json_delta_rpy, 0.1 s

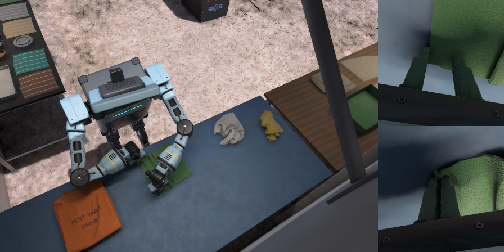R 301 -37 817, 0 13 -99, -6 99 13, 3. L 529 -18 824, 1 0 -100, -6 100 0, 32. Base. Camera 1028 -216 2323, -45 33 -83, 52 85 6

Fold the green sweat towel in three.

{"right": {"grip": 0.00}, "left": {"position": {"x": -0.3, "y": 0.2, "z": -1.2}}}
